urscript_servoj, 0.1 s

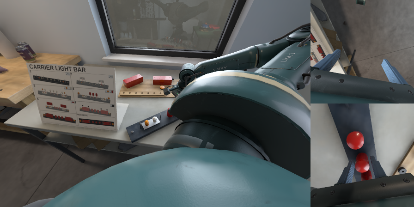R joints 56 116 -81 134 -95 64 -47, 214 -443 50, 0 0 -100, 92 -38 0, 43. L joints 124 42 -108 88 114 -97 44, 482 231 285, 0 0 -100, 0 100 0, 110. Torso joints 344. Base. Head -52 46. Camera 79 -63 473, 43 -55 -72, -78 -62 0
servoj([0.9762, 2.0287, -1.4064, 2.3378, -1.6564, 1.1236, -0.8259]) # right
rq_move(156) # right
servoj([2.1640, 0.7349, -1.8805, 1.5389, 1.9981, -1.6885, 0.7610]) # left
rq_move(0) # left
set_torso([0.344])
set_base([0.000, 0.000, 0.0000])
set_head([-0.8994, 0.7999])

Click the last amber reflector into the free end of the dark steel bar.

servoj([0.9783, 2.0319, -1.4010, 2.3392, -1.6500, 1.1290, -0.8288]) # right
set_base([0.000, 0.000, 0.0001])
